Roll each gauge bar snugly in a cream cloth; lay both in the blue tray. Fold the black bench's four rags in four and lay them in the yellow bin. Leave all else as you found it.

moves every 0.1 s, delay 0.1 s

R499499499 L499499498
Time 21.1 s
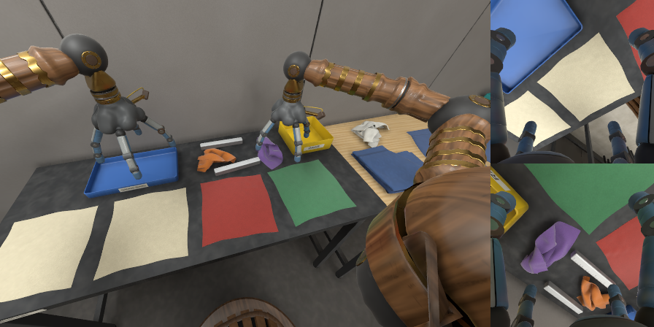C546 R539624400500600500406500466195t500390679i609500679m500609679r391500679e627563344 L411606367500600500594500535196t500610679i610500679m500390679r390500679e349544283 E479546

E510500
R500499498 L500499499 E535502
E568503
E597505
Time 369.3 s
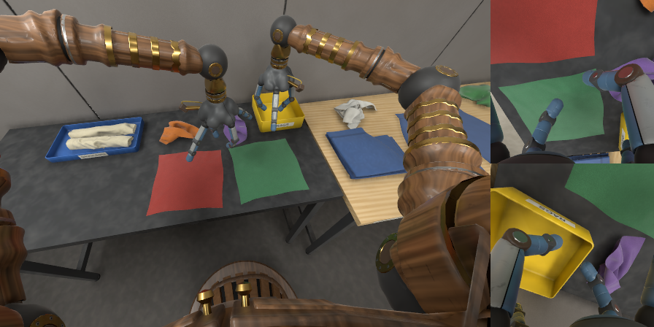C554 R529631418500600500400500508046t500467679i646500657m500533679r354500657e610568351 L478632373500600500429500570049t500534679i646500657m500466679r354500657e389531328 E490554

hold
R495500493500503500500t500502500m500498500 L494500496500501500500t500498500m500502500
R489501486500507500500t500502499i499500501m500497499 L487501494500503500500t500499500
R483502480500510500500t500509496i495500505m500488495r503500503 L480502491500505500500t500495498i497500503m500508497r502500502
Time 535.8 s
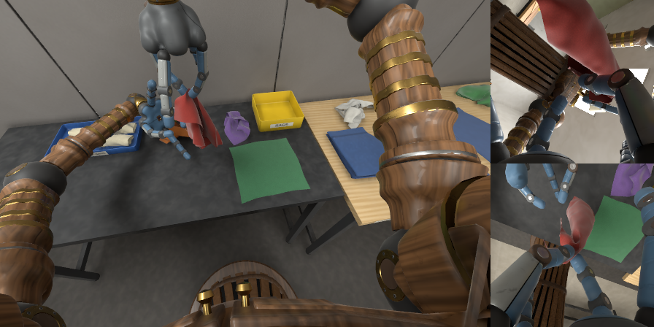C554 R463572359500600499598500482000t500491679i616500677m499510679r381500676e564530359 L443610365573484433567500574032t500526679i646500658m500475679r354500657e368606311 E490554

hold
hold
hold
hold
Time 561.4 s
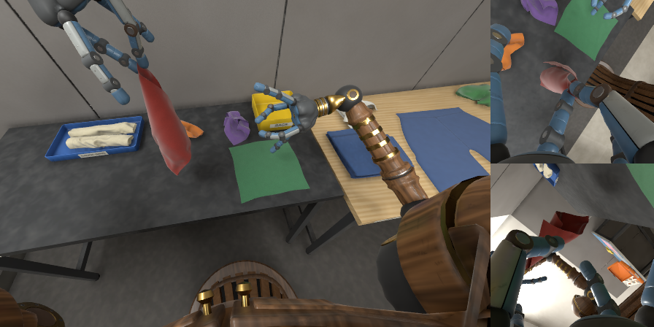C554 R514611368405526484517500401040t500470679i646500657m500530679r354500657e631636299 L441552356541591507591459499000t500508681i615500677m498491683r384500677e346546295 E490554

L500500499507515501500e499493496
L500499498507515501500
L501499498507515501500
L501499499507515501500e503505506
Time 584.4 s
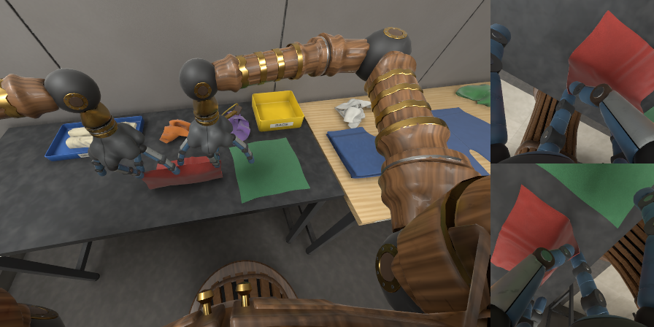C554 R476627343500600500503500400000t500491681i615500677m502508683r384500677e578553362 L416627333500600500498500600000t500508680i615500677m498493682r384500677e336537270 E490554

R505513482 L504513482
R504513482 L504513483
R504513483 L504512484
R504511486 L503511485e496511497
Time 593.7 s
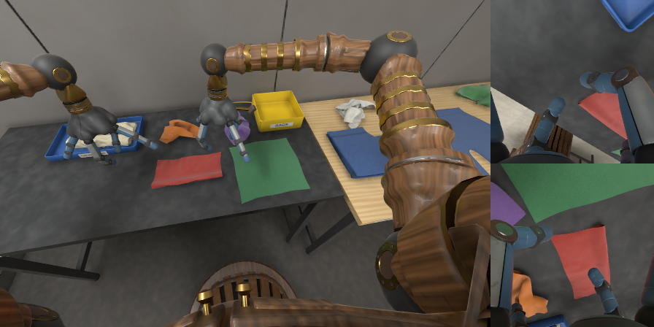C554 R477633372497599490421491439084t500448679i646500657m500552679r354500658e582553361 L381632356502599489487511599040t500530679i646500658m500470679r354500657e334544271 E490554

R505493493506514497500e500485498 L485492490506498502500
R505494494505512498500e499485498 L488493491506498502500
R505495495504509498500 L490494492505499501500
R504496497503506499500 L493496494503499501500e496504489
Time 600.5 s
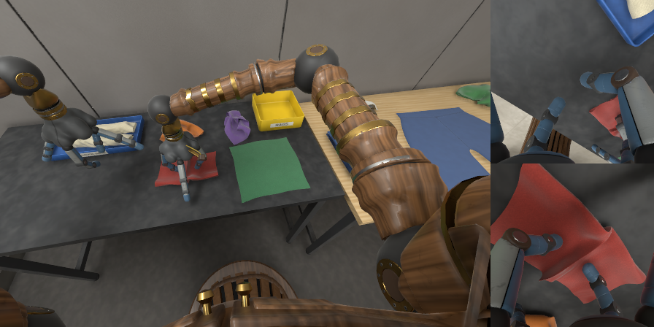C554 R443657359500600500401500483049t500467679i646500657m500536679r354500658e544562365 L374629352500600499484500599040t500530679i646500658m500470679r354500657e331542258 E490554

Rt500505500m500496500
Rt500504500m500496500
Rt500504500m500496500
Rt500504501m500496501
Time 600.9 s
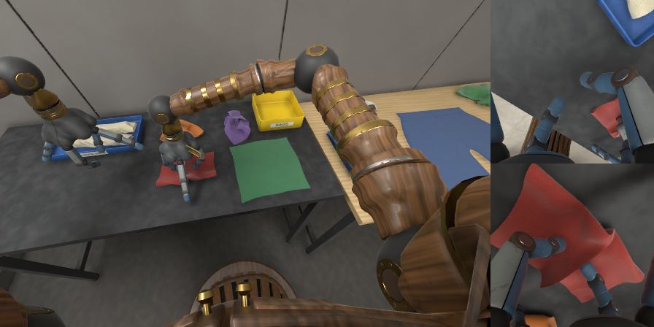C554 R443658359500600500401500483036t500475678i646500657m500530678r354500658e544562365 L374629352500600499484501599040t500530679i646500658m500470679r354500657e331542258 E490554

Rt500504501m500497501
Rt500504501m500496501
Rt500505500m500495500
Rt500505500m500495500
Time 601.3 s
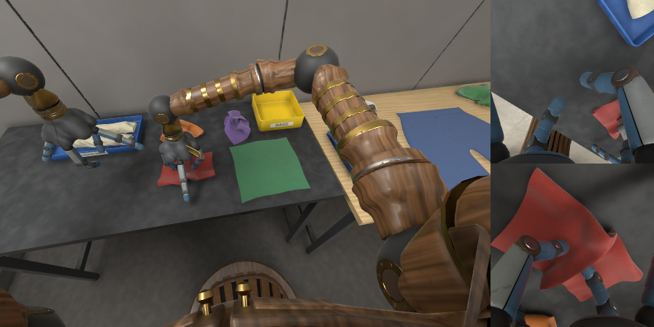C554 R443657359500600500401500483024t500481679i646500657m500525679r354500658e544562365 L374629352500600499484500599040t500530679i646500658m500470679r354500657e331542258 E490554

Rt500505500m500495500
Rt500504500m500496500
Rt500504501m500496501
Rt500504501m500496501
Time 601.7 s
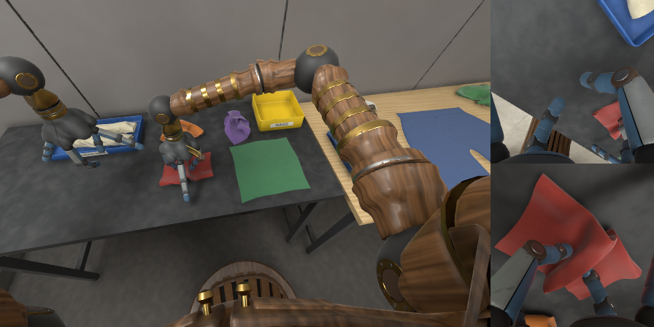C554 R443658359500600500401500483012t500488678i646500657m500519678r354500658e544562365 L374629352500600499484501599040t500530679i646500658m500470679r354500657e331542258 E490554

Rt500504501m500496501
Rt500505500m500495500
Rt500506501m500495500
Rt500504500m500499499
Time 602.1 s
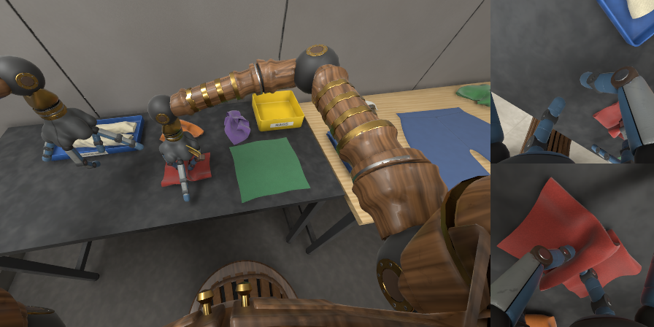C554 R443657359500600500401500483002t500493680i646500657m500515679r354500658e544562365 L374629352500600499484500599040t500530679i646500658m500470679r354500657e331542258 E490554

R501503499t500508495i498500502m500489494r501500501
R501503499t500513491i493500506m500480489r505500504
R501502499t500516489m500474485r509500508
Ri492500506
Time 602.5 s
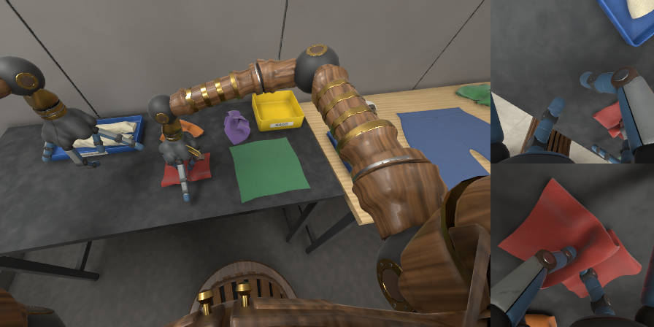C554 R443657359500600500401500483001t500495680i644500659m500515679r356500659e544562365 L374629352500600499484501599040t500530679i646500658m500470679r354500657e331542258 E490554

Ri492500506r508500506
Ri492500506r508500506
Ri492500505r508500506
Ri492500505r508500505
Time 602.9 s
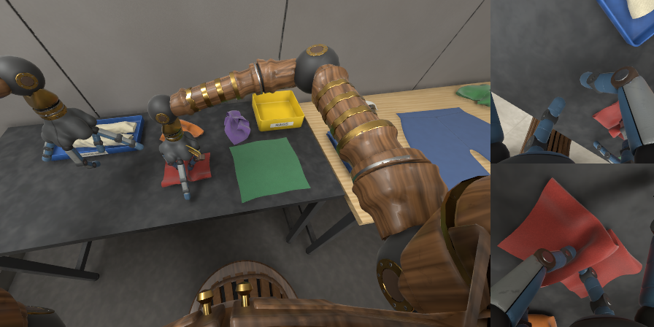C554 R443657359500600500401500483000t500494680i634500667m500514679r366500667e544562365 L374629352500600499484501599040t500530679i646500658m500470679r354500657e331542258 E490554

Ri492500505r503500502
Ri492500505r501500500
R501503499i493500504r502500501
hold
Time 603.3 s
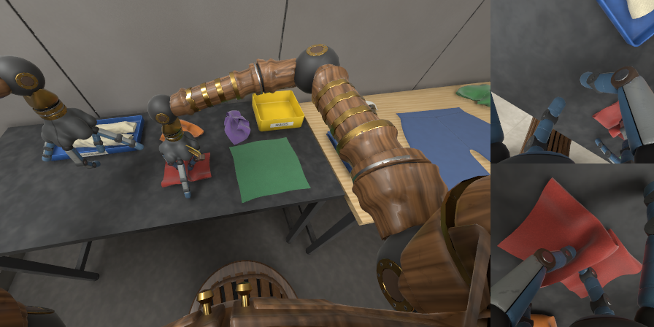C554 R443657359500600500401500483000t500494680i624500673m500514679r372500672e544562365 L374629352500600499484501599040t500530679i646500658m500470679r354500657e331542258 E490554

R502502499r505500503
Ri498500501
hold
hold
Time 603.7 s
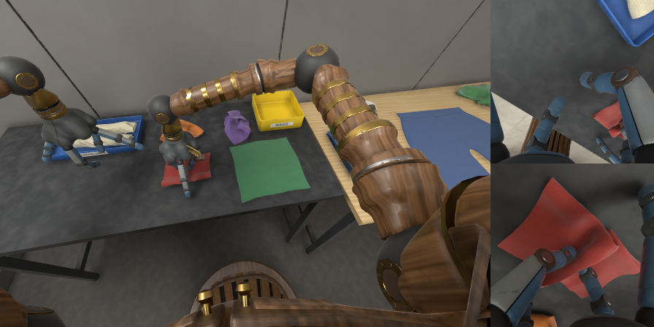C554 R443657359500600500401500483000t500494680i620500676m500514679r377500674e544562365 L374629352500600499484501599040t500530679i646500658m500470679r354500657e331542258 E490554

Ri499500500
R501501499
Ri499500500
R501502499i497500501
hold
hold
hold
hold
hold
hold
hold
hold
hold
R502501499
hold
R501502499
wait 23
Rt500513492i503500498m500482490r497500498
Rt500505496i504500498m500491495
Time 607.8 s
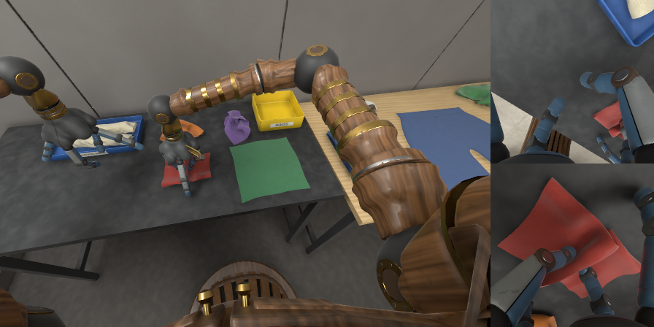C554 R443657359500600500401500483000t500494680i616500677m500514679r377500674e544562365 L374629352500600499484501599040t500530679i646500658m500470679r354500657e331542258 E490554

Ri506500497r497500498
Rt500507495i506500497r497500498
Rt500509494i505500497r497500498
Rt500510493i504500497r497500498
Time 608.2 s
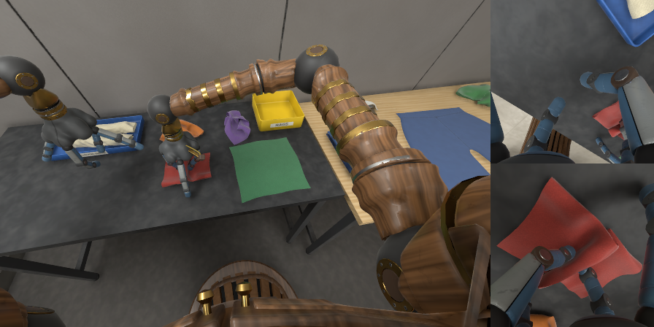C554 R443657359500600500401500483001t500493679i623500673m500514679r373500672e544562364 L374629352500600499484501599040t500530679i646500658m500470679r354500657e331542258 E490554

Ri504500497r497500498
Rt500511492i505500496r497500498
Rt500512492i506500496r497500498
Rt500513491i507500496r497500498
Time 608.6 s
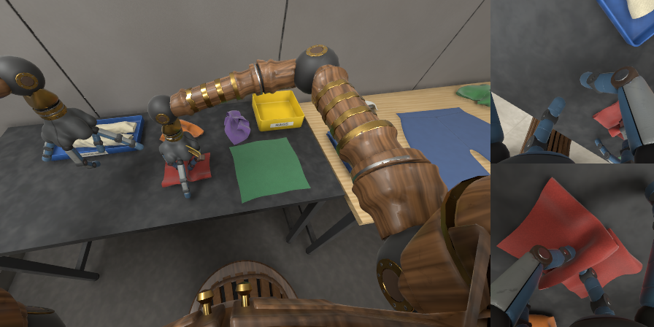C554 R443657359500600500401500483001t500493678i628500669m500513678r370500670e544562364 L374629352500600499484501599040t500530679i646500658m500470679r354500657e331542258 E490554

Ri507500495r497500497
Rt500513491i506500496r497500497
Ri505500496
R501499499i506500496r497500497
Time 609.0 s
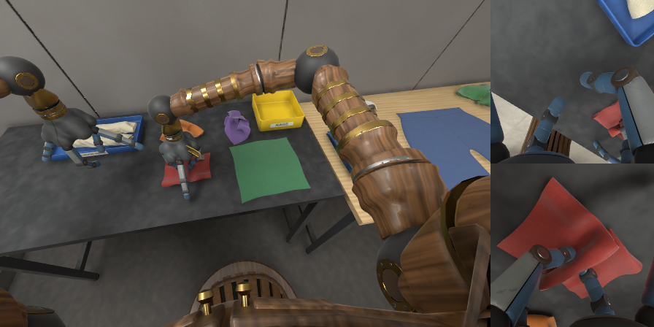C554 R443657359500600500401500483001t500493678i635500665m500514678r367500667e544562364 L374629352500600499484501599040t500530679i646500658m500470679r354500657e331542258 E490554

R501495499t500514490i505500496r497500497
R502491499r497500497
R502485500r496500496
R502480500t500514490m499491495r495500496
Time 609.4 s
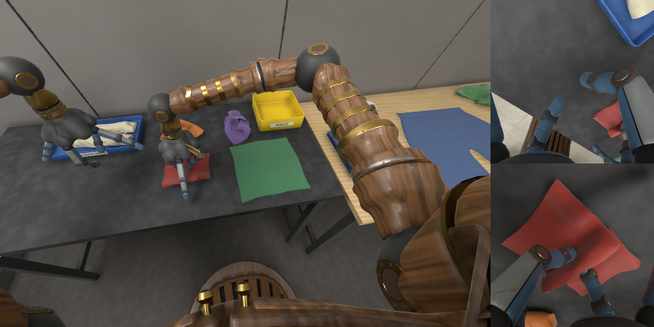C554 R443654359500600500401500483001t500495676i640500661m501515679r363500663e545560364 L374629352500600499484501599040t500530679i646500658m500470679r354500657e331542258 E490554

R502477499m499491496
R503476499500501500500t500513490m499491496e501485499
R505476501500502500500m499491496
R507476502500504500500m499491496
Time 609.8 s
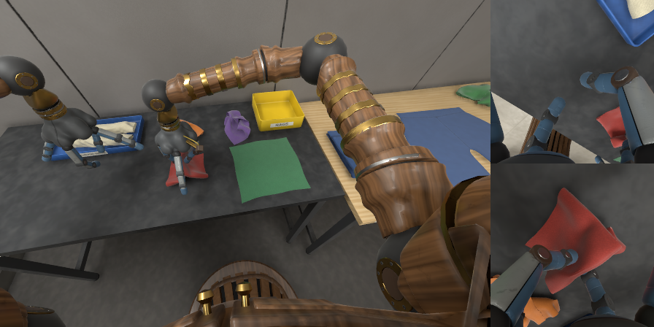C554 R444645359500600500401500484000t500499673i640500660m501518681r360500660e546556364 L374629352500600499484501599040t500530679i646500658m500470679r354500657e331542258 E490554

R509477504500505500500t500510493m499491496
R511479504500506500500m499491496
R513479504500507500500m499491496
R514480505500507499500m499491496e511488499
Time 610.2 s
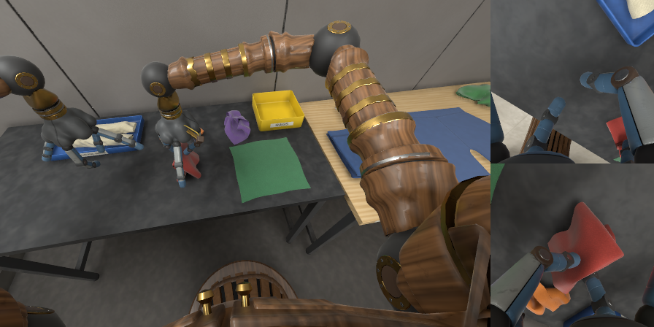C554 R448634361500600500400500494000t500504670i640500660m501520682r360500660e552549364 L374629352500600499484501599040t500530679i646500658m500470679r354500657e331542258 E490554

R515481506499508499500t500506495m499491496e511486498
R516483506499508500500e513491499
R517486506500509500500m499491496e514494499
R518489506500510500500e513495499
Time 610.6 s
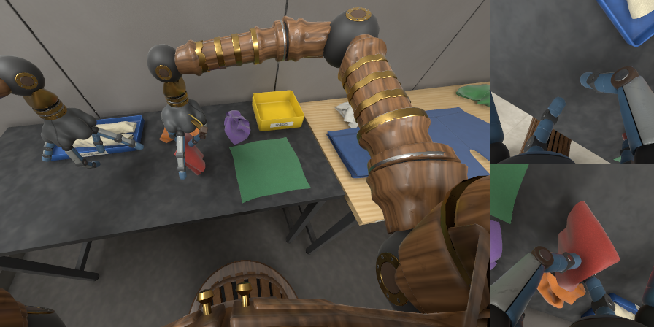C554 R454627364500600500400500505000t500505669i640500660m501520682r360500660e557545363 L374629352500600499484501599040t500530679i646500658m500470679r354500657e331542258 E490554

R518492507500510500500e514496499
R518493508500510500500e514494498
R520495507500511500500e515496498
R520496507500511499500
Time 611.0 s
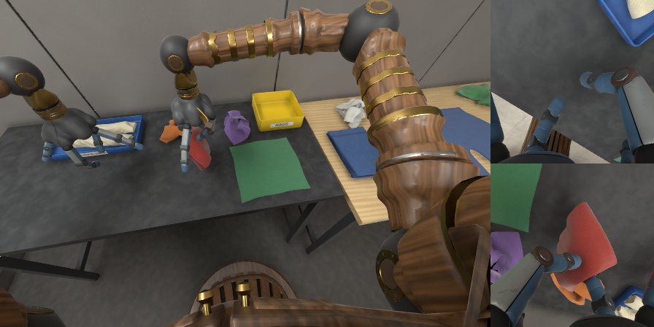C554 R461624368500600500402500521000t500505669i640500660m501520682r360500660e565541362 L374628352500600499484501599040t500530679i646500658m500470679r354500657e331542258 E490554

R520496508500511499500
R521497508500511500500
R521497508500510500500
R521497508500510500500e516497497
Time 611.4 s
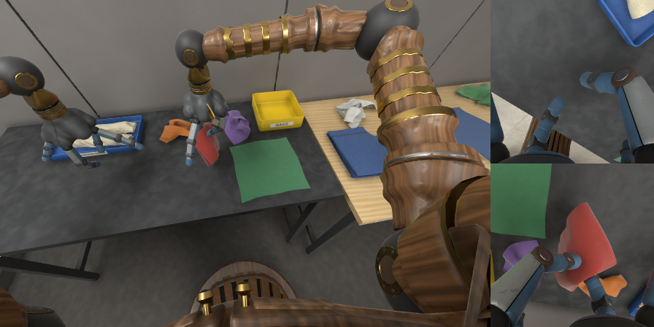C554 R470623371500600500407500537000t500505669i640500660m501520682r360500660e573540361 L374629352500600499484501599040t500530679i646500658m500470679r354500657e331542258 E490554

R520497507500511500500e515494496
R520496507500511500500
R520496507500511500500
R520496508500511500500
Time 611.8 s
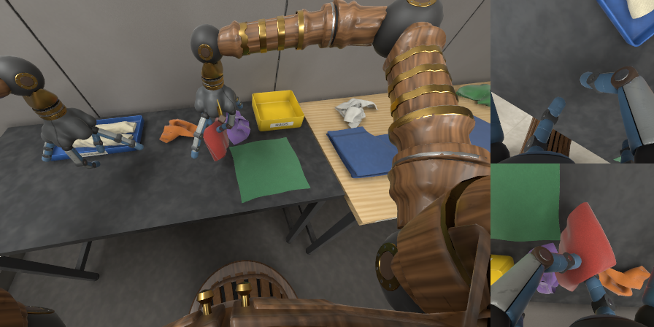C554 R479622375500600500415500552000t500505669i640500660m501520682r360500660e580538359 L374629352500600499484501599040t500530679i646500658m500470679r354500657e331542258 E490554

R521497508500511500500
R521497508500511500500
R521497508500511500500e513496495
R520496507500510500500e512495495
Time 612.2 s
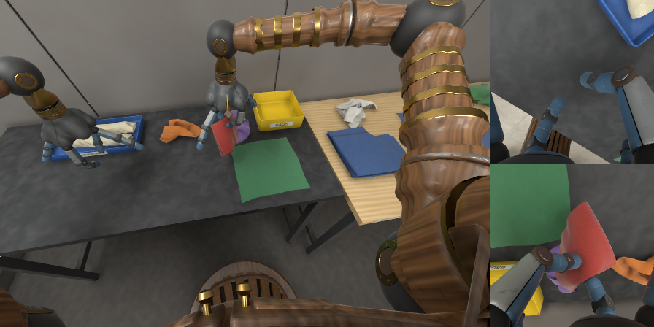C554 R487620379500600500425500566000t500505669i640500660m501520682r360500660e588537357 L374629352500600499484501599040t500530679i646500658m500470679r354500657e331542258 E490554

R517496506500509500500e510498496
R514498505500508500500e508499497
R511499504500505500500
R508498502500503500500
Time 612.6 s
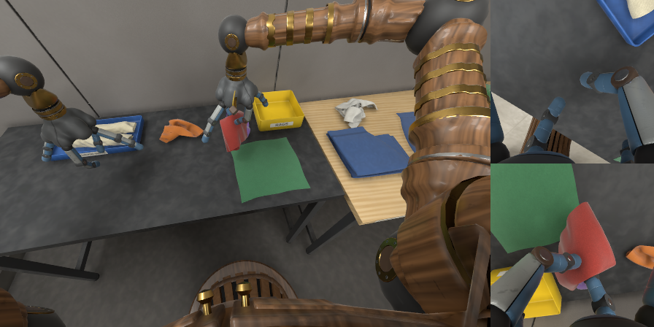C554 R494620382500600500435500576000t500505669i640500660m501520682r360500660e594535354 L373629352500600499484501599040t500530679i646500658m500470679r354500657e331542258 E490554

hold
hold
hold
hold
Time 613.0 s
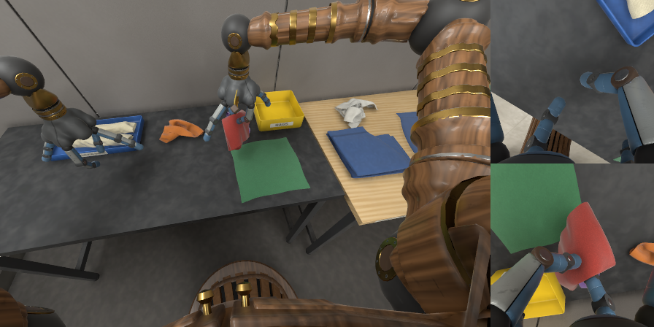C554 R495619382500600500436500577000t500505669i640500660m501520682r360500660e595534354 L373629352500600499484501599040t500530679i646500658m500470679r354500657e331542258 E490554

hold
hold
hold
hold
